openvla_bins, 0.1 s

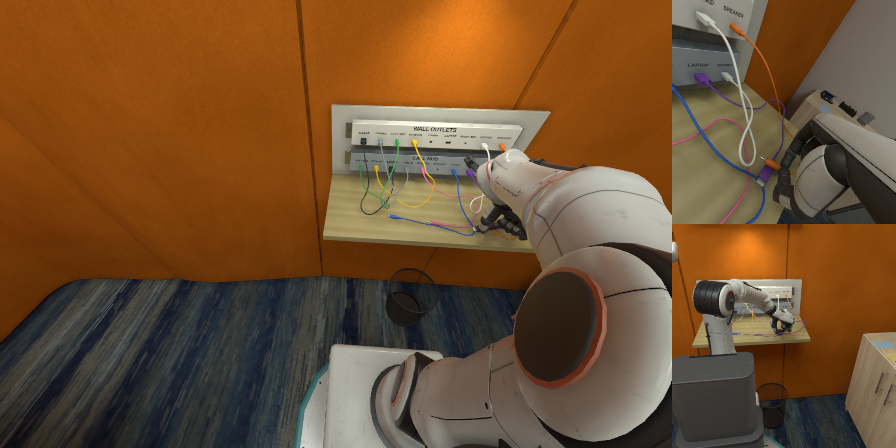R 465 19 673, 1 59 81, 98 -16 10, 0, tips 25 57 154, 26 77 156, 9 64 89, -14 61 80, -31 60 73. Base. Camera 1418, 0 -67 -74

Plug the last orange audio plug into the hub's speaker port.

120 127 127 129 135 134 0 128 128 128 128 128 128 128 128 128 128 128 128 128 128 128 128 128 128
